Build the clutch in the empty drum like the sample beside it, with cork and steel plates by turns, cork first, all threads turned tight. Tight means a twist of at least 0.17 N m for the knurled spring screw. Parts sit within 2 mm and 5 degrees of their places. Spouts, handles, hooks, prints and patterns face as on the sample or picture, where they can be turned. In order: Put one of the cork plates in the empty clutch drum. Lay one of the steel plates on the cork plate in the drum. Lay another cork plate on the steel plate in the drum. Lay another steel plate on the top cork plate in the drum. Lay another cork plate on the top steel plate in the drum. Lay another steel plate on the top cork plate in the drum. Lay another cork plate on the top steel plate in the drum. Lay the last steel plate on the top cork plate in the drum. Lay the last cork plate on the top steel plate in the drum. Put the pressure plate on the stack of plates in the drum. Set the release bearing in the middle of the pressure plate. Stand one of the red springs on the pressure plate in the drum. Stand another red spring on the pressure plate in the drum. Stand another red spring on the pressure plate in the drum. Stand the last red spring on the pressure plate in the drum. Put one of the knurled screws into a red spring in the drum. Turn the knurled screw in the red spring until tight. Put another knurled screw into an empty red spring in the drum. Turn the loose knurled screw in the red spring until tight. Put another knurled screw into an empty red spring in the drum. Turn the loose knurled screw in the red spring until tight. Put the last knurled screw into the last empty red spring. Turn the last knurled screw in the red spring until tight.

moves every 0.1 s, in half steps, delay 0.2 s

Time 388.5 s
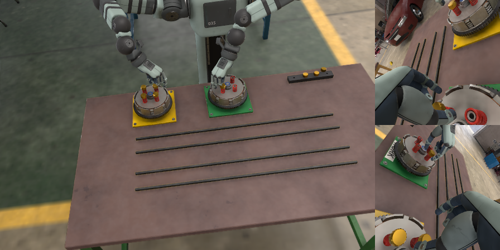C551 R452722486500600500591500458035t512506605i512572606m505536562r491534555e402667556 L513732489500600500566500575019t512483605i512438605m506464562r492466555e590655527

L521504521t492495500
L501502526t493494499
Lt498498500
hold
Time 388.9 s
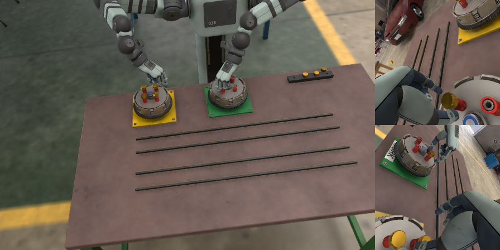C551 R453722486500600500591500458035t512506605i512572606m505536562r491534555e402666556 L518733486500600500566500575021t514484605i512439606m506464562r492466555e594656528

hold
hold
hold
hold
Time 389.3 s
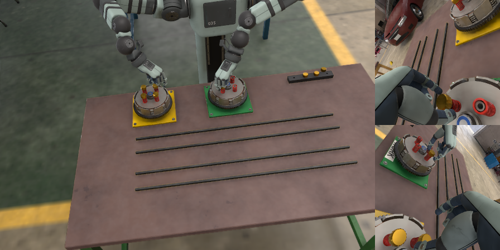C551 R452722486500600500591500458035t512506605i512572606m505536562r491534555e402666556 L517732487500600500567500575019t512482605i512439606m506464562r492466555e593655528

hold
L502500504
hold
hold
hold
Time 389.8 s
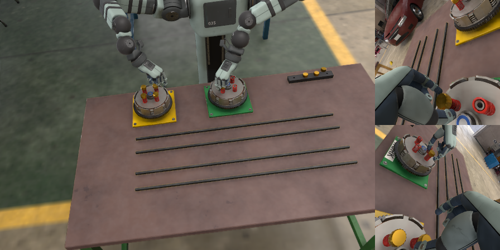C551 R452722486500600500591500458035t512506605i512572606m505536562r491534555e402666556 L517733487500600500567500575019t512482605i512439606m506464562r492466555e594655528

Lt501495500i501505500
L502498500t501493500i501506500
Li500506500
Lt500499500i500506500
Lt500497499i500503499
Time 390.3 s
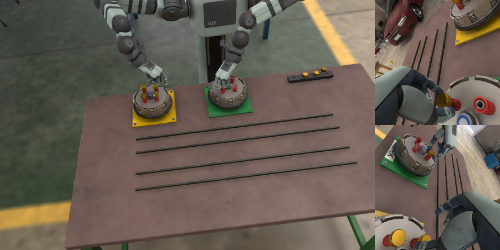C551 R453722486500600500591500458035t512506605i512572606m505536562r491534555e402666556 L517733487500600500567500575012t513478605i513443606m506464562r492466555e594655528

Lt501485496i502513496m500500499r500500499
Lt503474490i504523490m500500497r500500497
Lt503467485i505529486
Lt503468486m500500497r500500498
Lm500500497r500500498
Lt503472488i504526488r500500498
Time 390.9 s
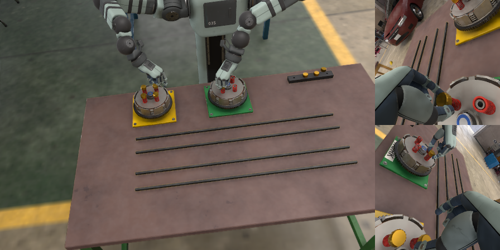C551 R453722486500600500591500458035t512506605i512572606m505536562r491534555e402666556 L517733487500600500567500575009t513476604i514446605m506464560r492466553e594655528

Lt501480493i502518493m500500497r500500498
Lt501484495i502515495r500500498
L502498502500508500500m500500497r500500498
L502498502500520500500t501485496i502514496r500499498
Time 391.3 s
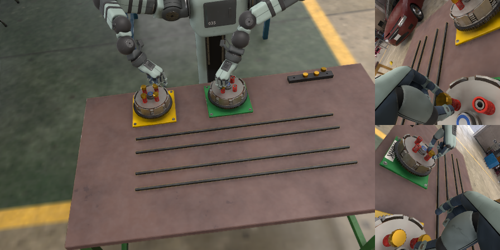C551 R453722486500600500591500458035t512506605i512572606m505536562r491534555e402666556 L517733487500600500567500575009t513476605i513446605m506463556r492466550e594655528

L502498500500528500500t501484495m500499498
L504498500500532502500
L502498500500532502500t500484495r500499499
L502498500500532500500t499481494i503517494e510516494
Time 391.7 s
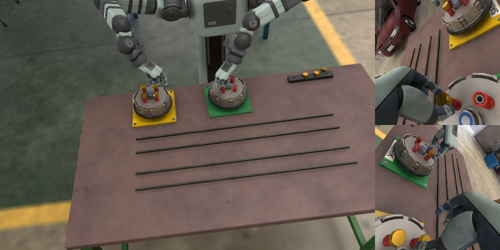C551 R453722486500600500591500458035t512506605i512572606m505536562r491534555e402666556 L518733487500600500577500563010t514477605i513446605m506463553r492465548e596657528

L502498500500532500500t499479492i504520492
L502498500500532500500t499476491i504523491r499499499
L502498500500532500500t500473489i504525489
L500498500500532500500t500472488i502527487
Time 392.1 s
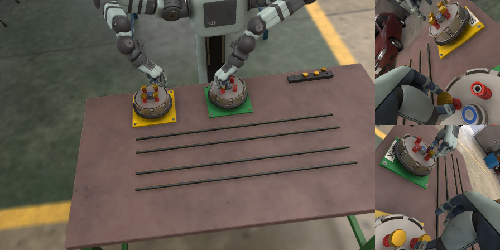C551 R453722486500600500591500458035t512506605i512572606m505536562r491534555e402666556 L518733486500600500592500540009t515476605i516446606m506463553r492464547e599660527

L502498500500530500500t500470487i502528486
L502498498500530500500t501469486
L500498498500532500500i505529486
L500498498500532500500t500470487
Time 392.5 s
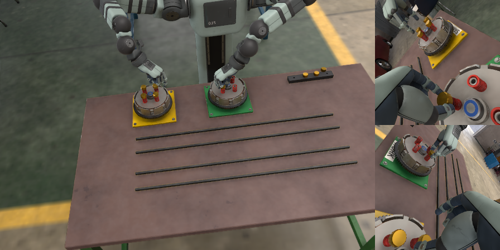C551 R453722486500600500591500458035t512506605i512572606m505536562r491534555e402666556 L518733487500600500598500521009t515476605i513446605m506463553r491464546e598660526

L500498498500524500500
hold
Lt496470486
hold
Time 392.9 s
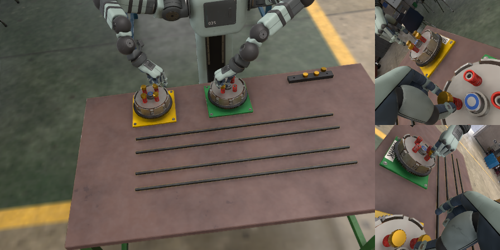C551 R453722486500600500591500458035t512506605i512572606m505536562r491534555e402666556 L517733486500600500600500501009t518476605i513447605m506463553r491464546e595661525

hold
L500498500500514500500
L500498500500528500500t495470486
L500498500500532500500
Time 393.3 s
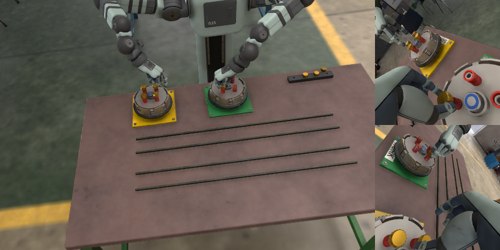C551 R453722486500600500591500458035t512506605i512572606m505536562r491534555e402666556 L517733486500600500600500499008t517475604i513446605m506463553r491464546e595661525

L500496500498532500500
L500496500498532500500t494470486i505529485
L500496500500532500500
L500496500500532500500
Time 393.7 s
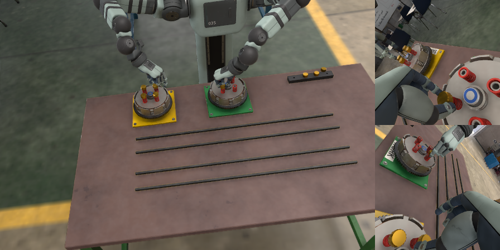C551 R453722486500600500591500458035t512506605i512572606m505536562r491534555e402666556 L517733486500600500597500475008t517475604i513446605m506463553r491464546e591661524

L500496500500532500500
L498496500500532500500
L498496502500530500500
L500496502498518500500t494471487
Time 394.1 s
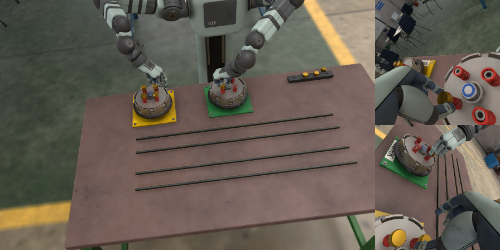C551 R453722486500600500591500458035t512506605i512572606m505536562r491534555e402666556 L517733486500600500588500453008t516475604i514446605m506463553r491464546e584661522

L500496500498508500500
L500496500500502500500
hold
L500496500500502500500
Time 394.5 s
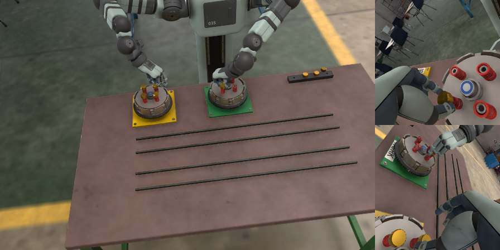C551 R453722486500600500591500458035t512506605i512572606m505536562r491534555e402666556 L517733487500600500582500443008t516475604i514446605m506463553r491464546e580661522

L500496502500510500500
L500496502498516500500
L500496502498520500500t493471487
L500496502500522500500
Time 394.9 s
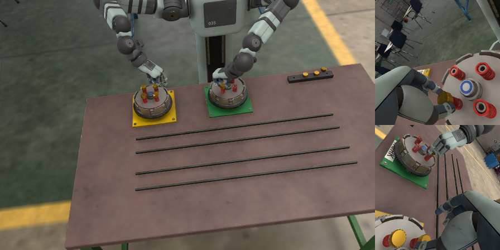C551 R453722486500600500591500458035t512506605i512572606m505536562r491534555e402666556 L517733487500600500580501439008t516475604i514446605m506463553r491464546e579661522

L500496502500524500500
L500496502500522500500
L500496502500514498500
hold
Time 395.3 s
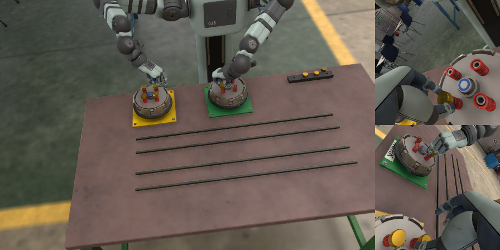C551 R453722486500600500591500458035t512506605i512572606m505536562r491534555e402666556 L517733487499600500569501427008t516475604i514446605m506463553r491464546e575661521

Lt492471487
hold
L500496502498498500500t497478492i503524490
L500496502498484500500t497492498i501508498
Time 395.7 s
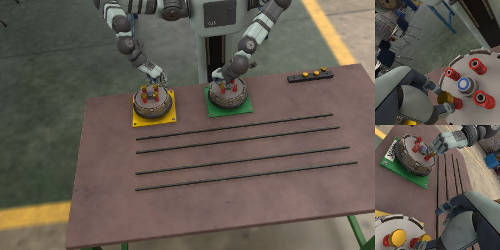C551 R453722486500600500591500458035t512506605i512572606m505536562r491534555e402666556 L517733487500600501566500425008t516475604i514446605m506463553r491464546e572661521

L502496502500472500500t500500499i499500500
L502496504500466500500t499500500i499499500
L502496504500462500500e540506500
L502492504500462500500t501500500i500500499
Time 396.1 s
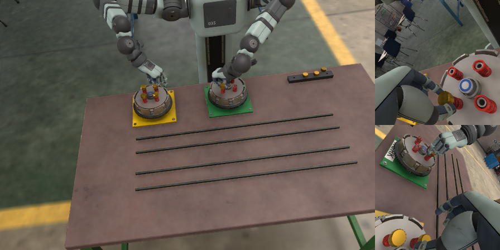C551 R453722486500600500591500458035t512506605i512572606m505536562r491534555e402666556 L517733487500600500576500435011t516477605i513444606m506463553r491464546e576661522

L502486504500466500500t501501499i501497499
L506470504500478500500t500506499i500493500m500501503r500501502
L516458509500488500500t498506499m500500505r501502505
L545464518500486500500t497504500i499498500m500500505r501502506
